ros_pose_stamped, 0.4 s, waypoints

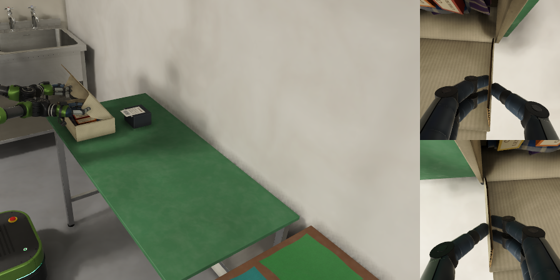R 559 -132 170, 99 3 -13, -3 100 -3, 0, tips 0 -9 144, 12 6 146, -12 5 146. L 562 134 169, 99 -4 -13, 5 100 3, 0, tips 0 8 144, 12 -7 146, -12 -6 146. Base. Camera -20 -1814 1071, 54 66 -52, 80 -59 9
right_pose: {position: {x: 0.5587, y: -0.1323, z: 0.1699}, orientation: {x: -0.022, y: 0.751, z: 0.000, w: 0.660}}
right_gripper: {position: 0.0000}
right_thumb: {thumb_x: 0.0000, thumb_y: -0.0085, thumb_z: 0.1441}
right_index: {index_x: 0.0115, index_y: 0.0065, index_z: 0.1457}
right_middle: {middle_x: -0.0115, middle_y: 0.0053, middle_z: 0.1456}
left_pose: {position: {x: 0.5615, y: 0.1337, z: 0.1688}, orientation: {x: 0.028, y: 0.752, z: -0.005, w: 0.659}}
left_gripper: {position: 0.0000}
left_thumb: {thumb_x: 0.0000, thumb_y: 0.0077, thumb_z: 0.1442}
left_index: {index_x: 0.0115, index_y: -0.0072, index_z: 0.1463}
left_middle: {middle_x: -0.0115, middle_y: -0.0059, middle_z: 0.1459}
base: {forward: 0.0000, left: 0.0000, turn_left: 0.000}

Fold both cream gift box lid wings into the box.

right_pose: {position: {x: 0.5538, y: -0.1313, z: 0.1573}, orientation: {x: -0.026, y: 0.723, z: -0.002, w: 0.691}}
right_thumb: {thumb_x: 0.0000, thumb_y: 0.0086, thumb_z: 0.1359}
right_index: {index_x: 0.0115, index_y: -0.0115, index_z: 0.1357}
right_middle: {middle_x: -0.0115, middle_y: -0.0039, middle_z: 0.1414}
left_pose: {position: {x: 0.5560, y: 0.1329, z: 0.1571}, orientation: {x: 0.029, y: 0.724, z: -0.005, w: 0.690}}
left_gripper: {position: 0.0006}
left_thumb: {thumb_x: 0.0000, thumb_y: -0.0103, thumb_z: 0.1352}
left_index: {index_x: 0.0115, index_y: 0.0108, index_z: 0.1373}
left_middle: {middle_x: -0.0115, middle_y: 0.0061, middle_z: 0.1399}
base: {forward: -0.0001, left: 0.0002, turn_left: 0.000}
